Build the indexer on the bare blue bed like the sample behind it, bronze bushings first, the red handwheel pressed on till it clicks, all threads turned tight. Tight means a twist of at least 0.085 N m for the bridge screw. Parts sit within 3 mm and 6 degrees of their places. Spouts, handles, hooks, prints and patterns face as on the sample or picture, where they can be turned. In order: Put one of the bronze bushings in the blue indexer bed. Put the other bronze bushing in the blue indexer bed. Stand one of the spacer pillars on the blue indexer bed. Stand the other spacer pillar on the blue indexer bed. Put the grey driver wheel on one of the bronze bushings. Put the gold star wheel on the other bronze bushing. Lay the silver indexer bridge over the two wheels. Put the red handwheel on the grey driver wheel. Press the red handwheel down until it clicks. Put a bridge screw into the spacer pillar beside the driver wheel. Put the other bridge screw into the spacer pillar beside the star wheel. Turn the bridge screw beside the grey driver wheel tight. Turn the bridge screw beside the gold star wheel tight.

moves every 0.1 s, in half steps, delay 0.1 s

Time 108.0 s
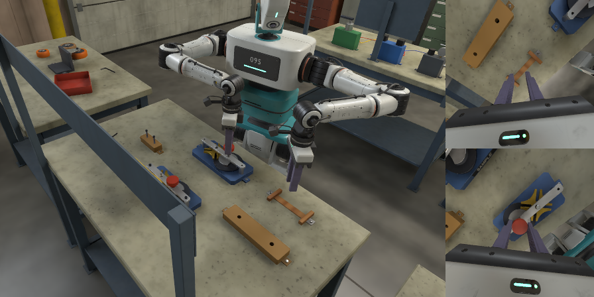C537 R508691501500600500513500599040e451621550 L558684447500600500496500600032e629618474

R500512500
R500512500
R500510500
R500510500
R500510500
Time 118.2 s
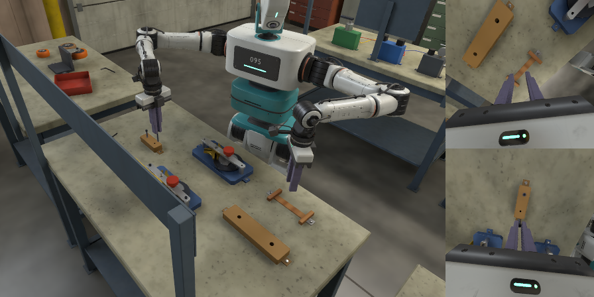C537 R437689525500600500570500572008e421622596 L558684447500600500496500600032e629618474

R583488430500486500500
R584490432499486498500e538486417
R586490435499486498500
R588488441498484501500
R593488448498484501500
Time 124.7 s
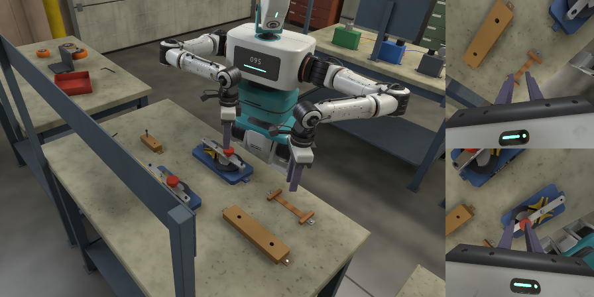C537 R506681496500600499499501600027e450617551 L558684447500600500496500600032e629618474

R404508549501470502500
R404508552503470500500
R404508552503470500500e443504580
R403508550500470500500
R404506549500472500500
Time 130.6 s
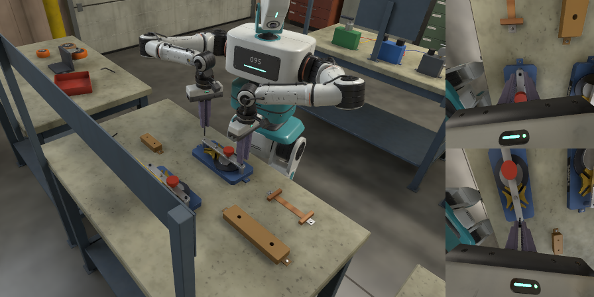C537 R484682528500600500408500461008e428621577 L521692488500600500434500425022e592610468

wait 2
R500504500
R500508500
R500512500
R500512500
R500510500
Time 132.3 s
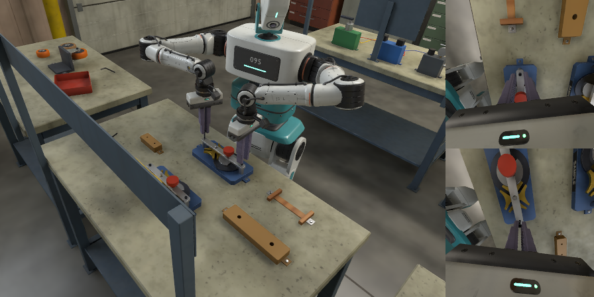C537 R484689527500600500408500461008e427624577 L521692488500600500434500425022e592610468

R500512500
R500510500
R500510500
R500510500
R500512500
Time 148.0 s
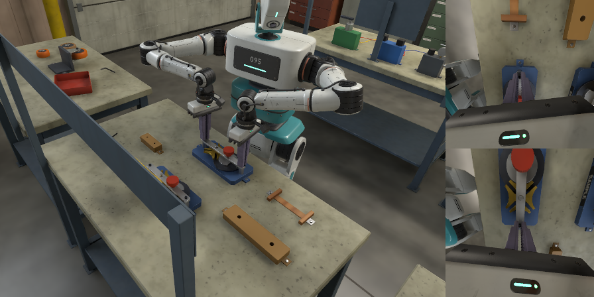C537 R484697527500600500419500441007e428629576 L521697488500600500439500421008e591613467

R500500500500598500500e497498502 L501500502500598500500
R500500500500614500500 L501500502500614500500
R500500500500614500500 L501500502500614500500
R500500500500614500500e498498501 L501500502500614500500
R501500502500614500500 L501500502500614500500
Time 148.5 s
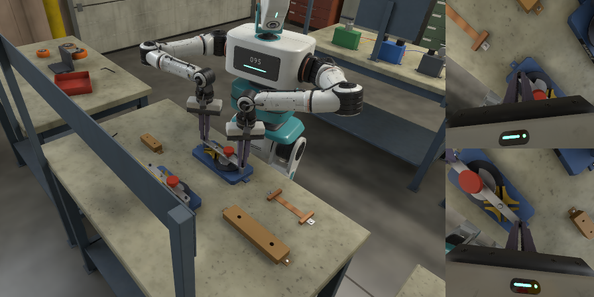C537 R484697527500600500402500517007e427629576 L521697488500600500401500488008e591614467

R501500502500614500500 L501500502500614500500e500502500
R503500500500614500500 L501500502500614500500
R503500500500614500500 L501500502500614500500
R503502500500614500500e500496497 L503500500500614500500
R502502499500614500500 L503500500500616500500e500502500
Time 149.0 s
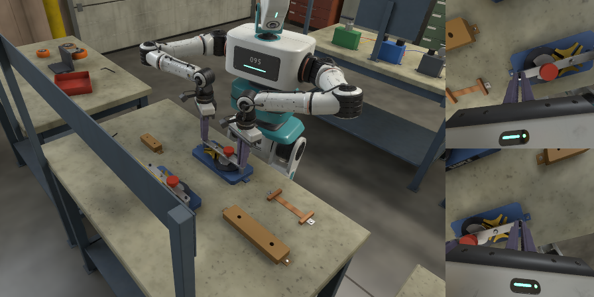C537 R484697528500600500481500598007e427629577 L521697488500600500453500588008e592616467

R503502498500614500500 L503500500500616500500
R503502498500614500500 L503500500500614500500
R503500498500614500500 L503500500500614500500e500502500
R503502498500614500500 L503500500500614500500
R502502496498614501500 L503500500500614500500
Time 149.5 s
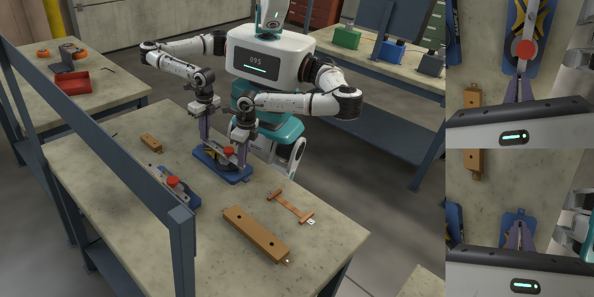C537 R484697528500600500571500570007e427629577 L521697488500600500548500588008e592617466

R502502496498614501500e499498498 L502500499500614500500
R502502496500614500500 L502500499500614500500e500502500
R502502496499614498500 L502500499500614500500
R500502497497614500500 L502500499500616500500
R499502496498614501500 L502500499500614500500e500502500
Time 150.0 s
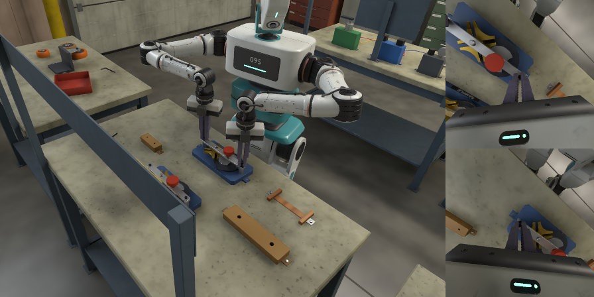C537 R484697528500600501591500459007e427629577 L521697488500600500599500487008e592619466

R499502496498616501500 L502500499500614500500
R499502496498616501500 L502500499500614500500
R498502497498614501500 L500500500500614500500e500502500
R499502498498614501500 L500500500500614500500
R499502498498606501510e500500500 L500500500500606500510
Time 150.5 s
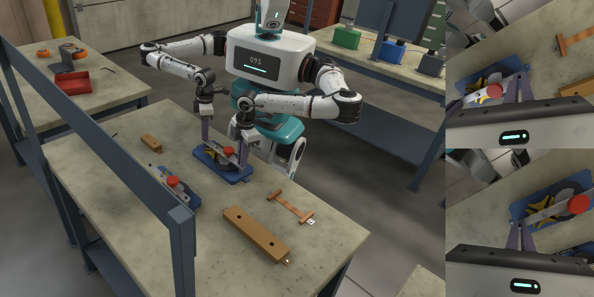C537 R485697528500600500506500400007e427630576 L521697488500600500534500406008e592620466

R499502498500566500509 L500500500500566500508
L500500500500524500500
R499502498498504501500
hold
hold
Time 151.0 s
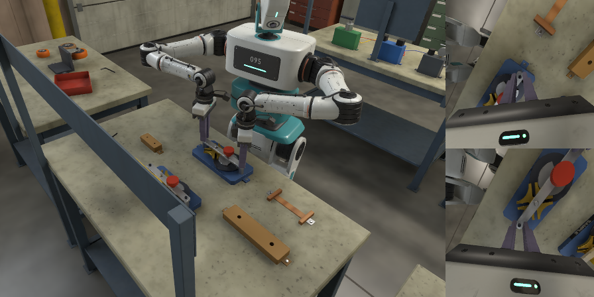C537 R484698527500600500466500406017e427630577 L521698488500600500493500400017e592621466

R500498500500490500500 L500500500500490500500
R500498500500450500500 L500500500500450500500
R500500500500408500500 L500500500500408500500e498492501
R500500500500390500500 L500500500500390500500
R500500500500386500500e500492500 L500500500500386500500
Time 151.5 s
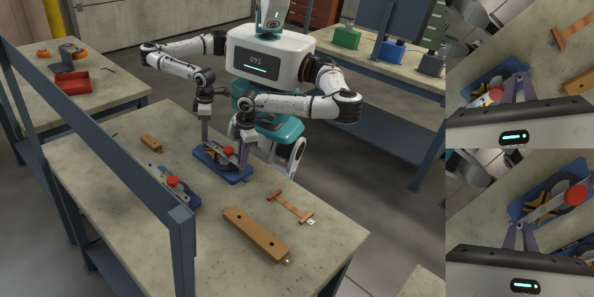C537 R484697527500600500502500400016e427630577 L521698488500600500530500405016e592620466

R500500500500386500500 L500500500500386500500
R500500500501386502500 L500500500500386500500
R498500501501386502500 L500500500500386500500e498494501
R500500500500386500500 L502500499500386500500
R500500500500386500500 L500500500500386500500
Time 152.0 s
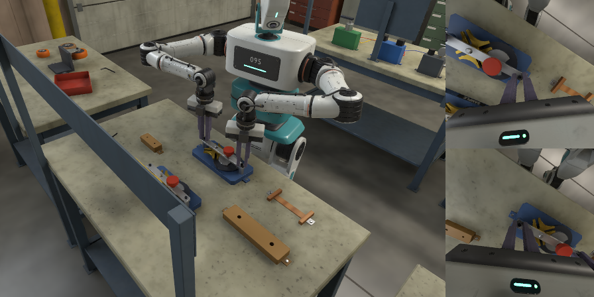C537 R484697527500600500594500465016e427630577 L521698488500600500600500493016e592620466

R500500500500386500500e502494499 L500500500500386500500e498492501
R500500500500386500500 L500500500500386500500
R500500500500386500500 L498498501500386500500
R500500500500384500500 L500500500500386500500e498492501
R500500500500384500500 L500500500500386500500
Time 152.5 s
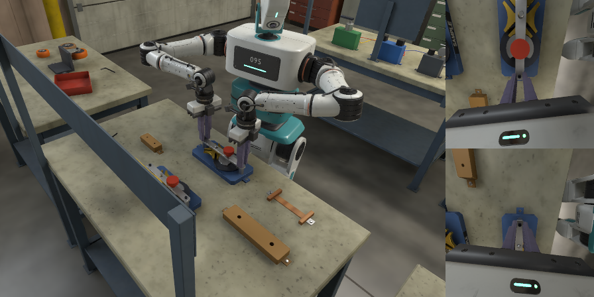C537 R484697527501600500574500567016e427630577 L521697488500600500552500585016e592618466

R500500500498386501500e500492500 L500500500500386500500
R500500500498386501500 L500500500500384500500
R500500500500386500500 L500500500500384500500e498492501
R500500500500386500500 L500500500500386500500
R500500500500386500500 L500500500500386500500
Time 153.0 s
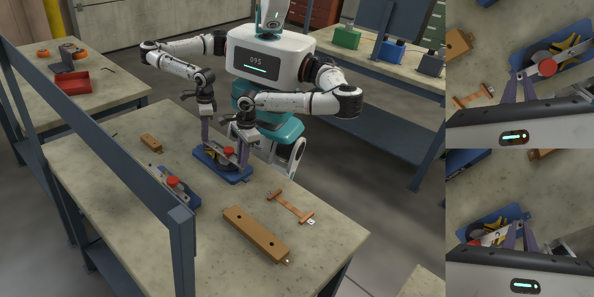C537 R484697528500600500484500599016e427629577 L521697488500600499457500590016e592616467

R500500500500386500500 L500500500500386500500e498492501
R500500500500386500500 L500500500501386502500
R500500500500386500500e500494500 L500500500501386502500e501490502
R500500500500386500500 L500500500500386500500
R499500498500386500500 L500500500500386500500
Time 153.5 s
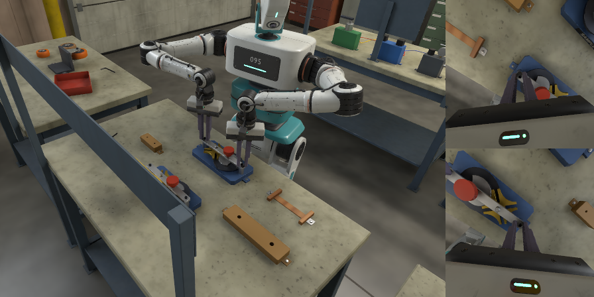C537 R484697528500600500402500521016e427629576 L521697488500600500400500493016e591614467

R500500500500386500500 L500500500500386500500e501492502
R500500500499394498484 L500500500500394500484
R500500500499434498500e498494501 L500498500500434500500
R500500500500476500500
L500500500500496500500
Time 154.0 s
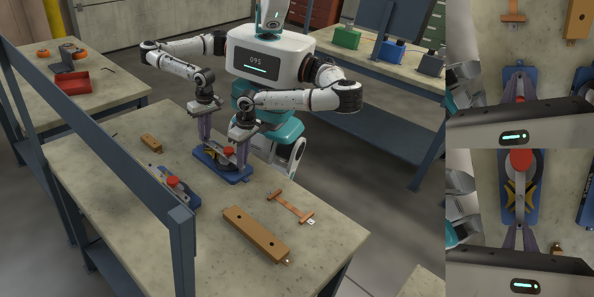C537 R484697527500600500419500441016e427629577 L521697488500600500439500421016e591613467

L500502500
hold
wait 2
R500500500500550500500 L501502502500550500500
R500500500500598500500 L501502502500598500500e502506499
R500500500500612500500 L501502502500612500500
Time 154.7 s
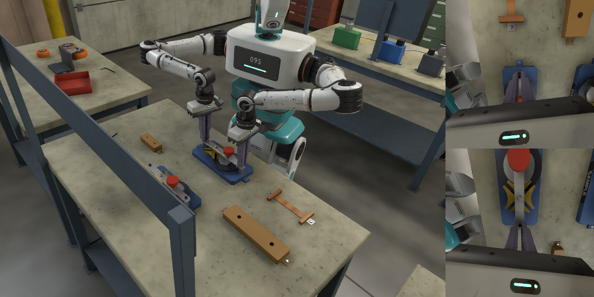C537 R484697527500600500416500445008e427628576 L521697488500600500435500424009e591613467

R500500500500614500500 L501502502502614499500
R500502500500614500500 L501502502502616499500e502506499
R500502500500614500500e498496501 L501502502500616500500
R501502502500614500500 L501502502500614500500
R503502500500614500500 L501502502502614499500
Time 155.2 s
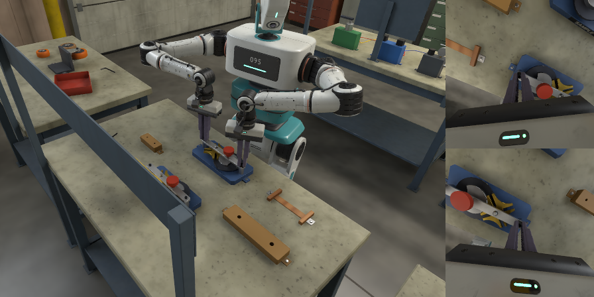C537 R484697527500600500418500557008e427629577 L521697488500600499405500532008e591615467

R503502500500614500500 L501502502502616499500e497508500
R502502499500614500500 L501502502500616500500
R502502499500614500500e500496497 L503502500500614500500
R503502498500616500500 L503502500500614500500
R503502498500616500500 L503502500499614498500e497504500
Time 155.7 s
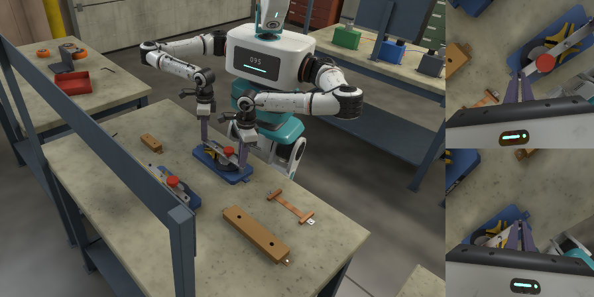C537 R484697528500600500513500599008e427629577 L521697488499600500485500599008e592617466

R503502498500614500500 L503502500499614498500
R503502498499614498500 L503502500500614500500e500502500
R502502496499614498500 L503502500500614500500
R502502496500614500500 L503502500499614498500
R502502496498614501500 L502502499499614498500e497504500
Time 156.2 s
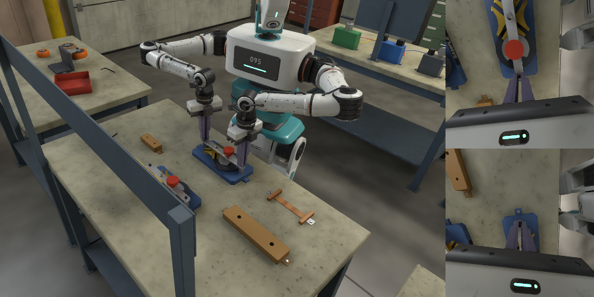C537 R484697528500600500594500534008e427629577 L521697488499600500581501559008e592618466

R502502496498614501500 L502502499502614499500
R500502497497614500500e500496500 L502502499502614499500
R499502496499614498500 L502502499500614500500e500504500
R499502496499616498500 L502502499500616500500
R499502496498616501500 L502502499500616500500
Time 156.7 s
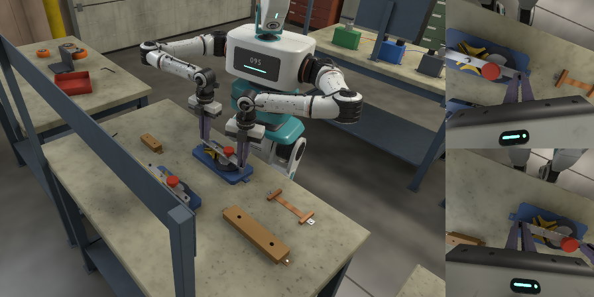C537 R484697528500600500573500432008e427629577 L521697488500600500590500455008e592620466

R498502497498614501500 L502502499500614500500e498498501
R499502498498614501500 L500502500500614500500
R499502498500608500510 L500502500500606500510
R499502498500566500508 L500502500500566500508
R499502498498522501500
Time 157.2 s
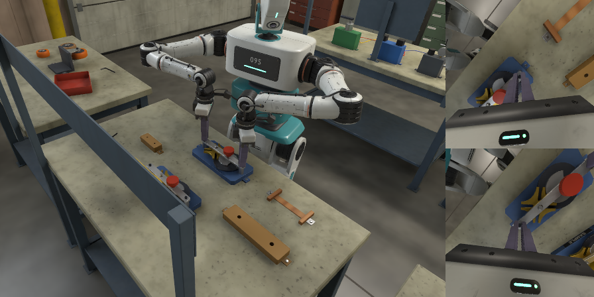C537 R485698528500600500475500403008e427630576 L521697488500600500503500400008e592621466

hold
R499502498500500500500 L500502500500500500500
hold
R500498500500492500500 L500500500500492500500
R500498500500450500500 L500500500500450500500
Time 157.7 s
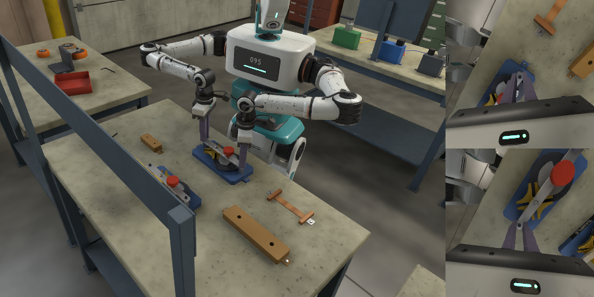C537 R484698527500600500465500406016e427631576 L521698488500600500493500400016e592621466

R500500500500406500500e500494500 L500500500500408500500e498492501
R500502500500390500500 L499500498500390500500
R500500500500386500500 L500498500500386500500
R500500500500386500500 L500500500500386500500e500496500
R500500500500386500500 L500500500500386500500
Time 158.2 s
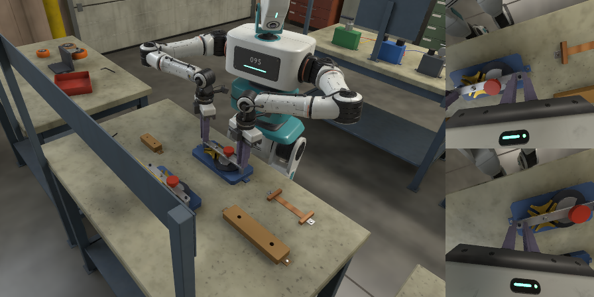C537 R484698527500600500533500406016e427630576 L521698488500600500558500419016e592620466

R500500500500386500500 L500500500500386500500
R500500500500386500500e500494500 L500500500499386498500e500492500
R500500500500386500500 L500500500499384498500
R498500501500386500500 L500500500500384500500
R500500500500386500500 L500500500500386500500e498492501
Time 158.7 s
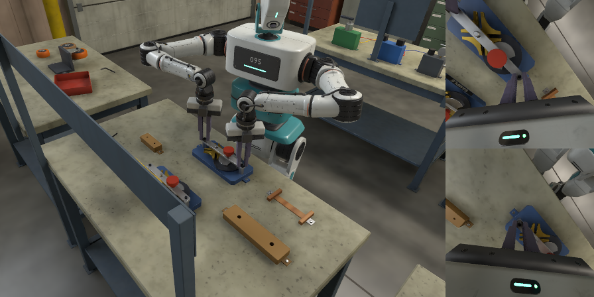C537 R484698527500600500600500497016e427630577 L521698488500600500597500526016e592619466

R500500500500386500500 L500500500500386500500
R500500500500384500500e500492497 L500500500500386500500
R500500500498384501500 L500500500500386500500
R500500500498386501500 L500500500500386500500e498490501
R500500500500386500500 L500500500500386500500
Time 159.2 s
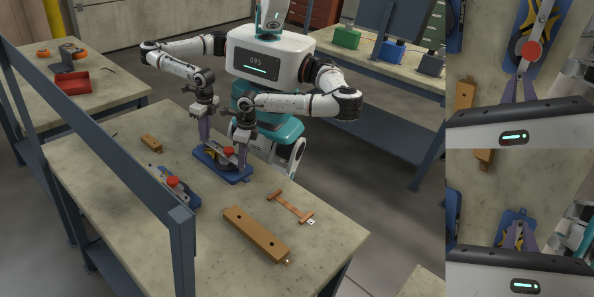C537 R484698527500600500548500588016e427629577 L521698488500600500522500598016e592618466

R500500500500386500500 L500500500500386500500
R500500500500386500500 L500500500500386500500e498492501
R500500500500386500500 L500500500500386500500
R500500500500386500500 L500500500500386500500
R500500500500386500500e500494500 L500500500500386500500e503492500
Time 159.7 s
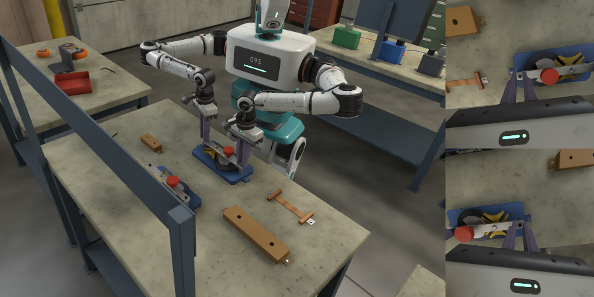C537 R484698528500600500444500583016e427629577 L521698488500600500423500564016e591616467

R500500500500386500500 L500500500500386500500
R500498500500386500500 L500500500500386500500
R500500500500386500500 L500500500500384500500e501490502
R500500500499386498500 L500500500500384500500
R500500500499394498484e498496501 L498498501500394500484
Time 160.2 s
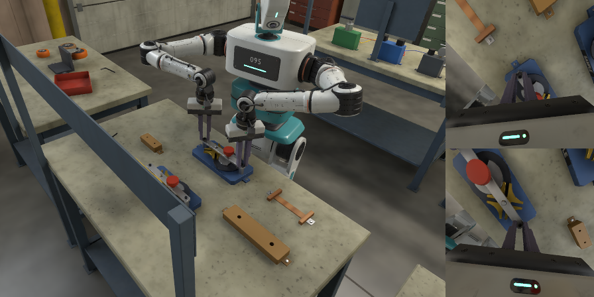C537 R484698528500600500401500489016e428629576 L521698488500600500408500461016e591614467

R500500500500434500500 L500500500500434500500
R500500500500476500500
hold
hold
hold
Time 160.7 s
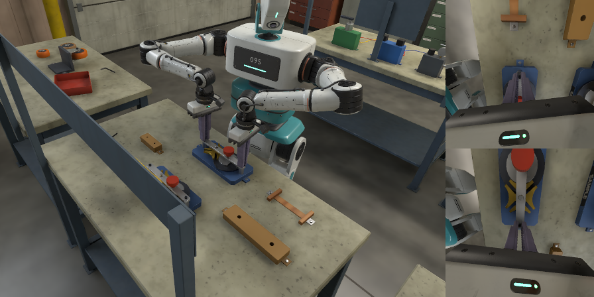C537 R484698528500600500419500441008e427628577 L521698488500600500439500421009e591613467

hold
hold
R500500500500550500500 L501500502500548500500
R500500500500598500500 L501500502500596500500e502504499
R500500500500612500500 L501500502500612500500
R500500500500614500500 L501500502500614500500
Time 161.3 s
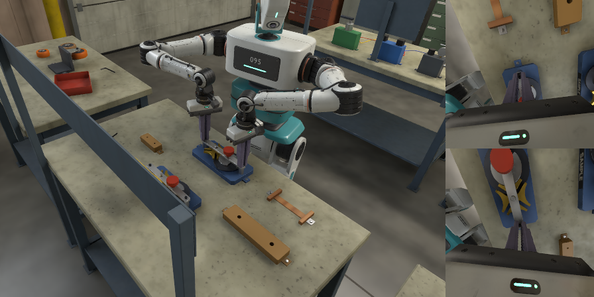C537 R484698528500600500407500464007e427629577 L521698488500600500421500439009e591614467

R500500500500614500500e502496499 L501500502500616500500e502506499
R500500500500614500500 L501500502500616500500
R502500499500614500500 L501498502500614500500
R502500499500614500500 L501498502500614500500e500504500
R502500499500614500500 L501498502500614500500
